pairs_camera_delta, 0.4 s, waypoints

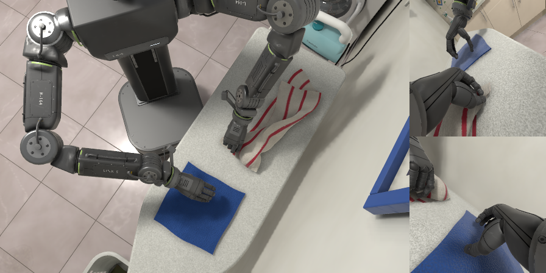R -3 159 1079, 40 27 88, 82 32 -47, 53, tips 13 7 105, 17 72 105, 4 72 105, -11 72 102, -23 74 92. L 84 12 1142, 0 28 96, 40 -88 25, 0, tips 14 -32 105, 17 -45 103, 4 -37 97, -11 -65 102, -23 -67 92. Camera 2003, -1 -26 -96

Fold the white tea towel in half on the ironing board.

R: position x=+1 y=+0 z=+0 rotation rx=+0.3 ry=+0.0 rz=+0.4 grip=+1 thumb thumb_x=-1 thumb_y=+0 thumb_z=+0 index index_x=+0 index_y=+0 index_z=+0 middle middle_x=+0 middle_y=-1 middle_z=+0 ring ring_x=+0 ring_y=+0 ring_z=+0 little little_x=+0 little_y=-1 little_z=+0 | L: position x=-1 y=-1 z=+1 rotation rx=+0.0 ry=-0.1 rz=+0.1 thumb thumb_x=+1 thumb_y=-9 thumb_z=-3 index index_x=+0 index_y=+9 index_z=-4 middle middle_x=+1 middle_y=+0 middle_z=+0 ring ring_x=+0 ring_y=+0 ring_z=-1 little little_x=+0 little_y=+0 little_z=+0
